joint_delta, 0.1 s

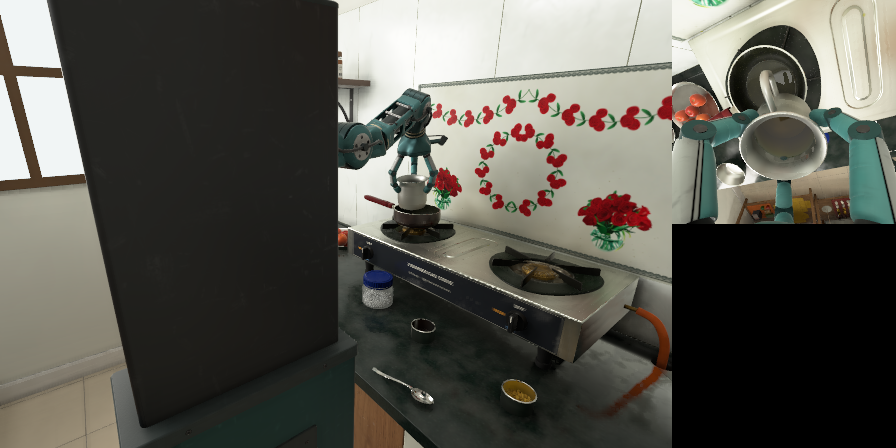R joints 80 82 34 21 -74 151, 246 -664 305, 5 -12 -99, -65 75 -12, 70, tips 0 -42 152, 36 21 152, -41 23 152. Torso joints 623. Base. Camera -434 101 503, 78 -56 -30, -58 -81 0

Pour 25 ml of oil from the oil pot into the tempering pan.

R499478515529597467486t500525492i469482487m533481488 B500500500
